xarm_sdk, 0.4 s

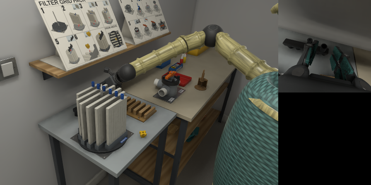R 885 146 127, 74 19 -65, 25 -97 0, 48. Camera -89 699 734, 66 -56 -49, -62 -78 6
arm.set_servo_cartesian([884.7, 146.3, 126.8, 179.9, -49.7, 14.5])
arm.set_gripper_position(367)

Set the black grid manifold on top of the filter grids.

arm.set_servo_cartesian([888.1, 147.1, 124.7, 180.2, -50.1, 14.6])
